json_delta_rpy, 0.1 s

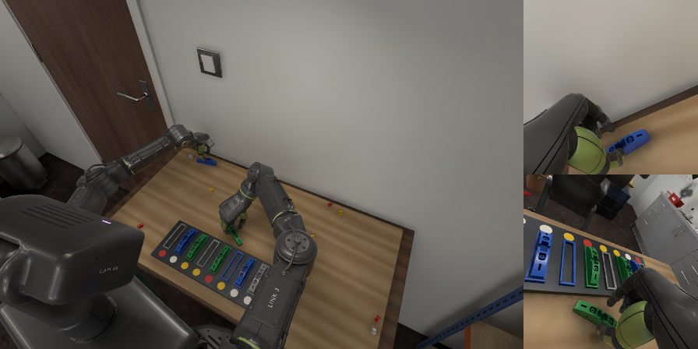R 418 96 61, -5 3 -100, -93 37 5, 16, tips 15 25 124, 15 68 126, 7 44 74, -10 40 66, -21 39 59. L 621 424 64, 5 2 -100, -94 -35 -6, 15, tips 15 -26 124, 15 -68 126, 7 -43 74, -10 -40 66, -21 -39 60. Base. Camera 78 -280 883, 53 40 -74, 59 -80 -1

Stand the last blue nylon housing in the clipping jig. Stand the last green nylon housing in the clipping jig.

{"right": {"position": {"x": -0.5, "y": 0.9, "z": -3.1}, "grip": 0.15}, "left": {"position": {"x": -0.5, "y": 1.2, "z": -3.4}}}
